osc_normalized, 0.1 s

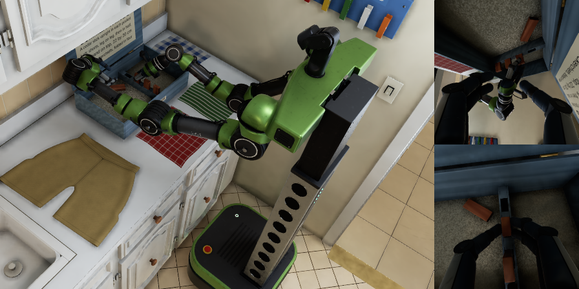R 777 -6 81, 60 1 -80, 2 -100 1, 9, tips 0 -14 145, 12 13 146, -12 13 146. L 777 168 206, -22 -69 -69, 86 -46 19, 43, tips 0 31 145, 12 -30 147, -12 -30 146. Base. Camera -259 1169 1539, 28 -58 -77, -79 -59 15

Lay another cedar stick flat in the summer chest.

[0.000, 0.000, 0.000, 0.000, 0.000, 0.000, 0.80, 0.000, -0.014, 0.001, 0.000, 0.011, -0.002, 0.000, 0.011, -0.002, 0.000, 0.000, 0.000, 0.000, 0.000, 0.000, 0.31, 0.000, 0.000, 0.000, 0.000, 0.000, 0.000, 0.000, 0.000, 0.000, 0.000, 0.000, 0.000]
